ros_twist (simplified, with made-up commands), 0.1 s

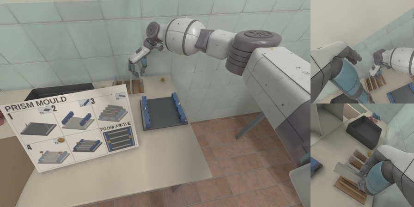R 866 -46 115, 0 0 -100, -4 100 0, 6, tips 21 47 152, 29 73 155, 6 74 154. L 665 -72 588, 0 0 -100, -100 0 0, 119, tips 22 14 152, 30 -130 154, 6 -130 154. Base. Head -11 49. Camera 204 -16 575, 65 -13 -75, -20 -98 0

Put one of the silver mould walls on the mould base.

right_twist: {linear: {x: -0.063, y: -0.034, z: 0.008}, angular: {x: 0.02, y: -0.02, z: 0.52}}
right_gripper: {position: 0.000}
right_thumb: {thumb_x: 0.000, thumb_y: 0.000, thumb_z: 0.000}
right_index: {index_x: 0.000, index_y: 0.000, index_z: 0.000}
right_middle: {middle_x: 0.000, middle_y: 0.000, middle_z: 0.000}
left_twist: {linear: {x: 0.000, y: 0.000, z: 0.000}, angular: {x: 0.00, y: 0.00, z: 0.00}}
left_gripper: {position: 0.119}
left_thumb: {thumb_x: 0.000, thumb_y: 0.000, thumb_z: 0.000}
left_index: {index_x: 0.000, index_y: 0.000, index_z: 0.000}
left_middle: {middle_x: 0.000, middle_y: 0.000, middle_z: 0.000}
cmd_vel: {linear: {x: 0.000, y: 0.000}, angular: {z: 0.00}}
head: {pan: 0.00, tilt: 0.00}
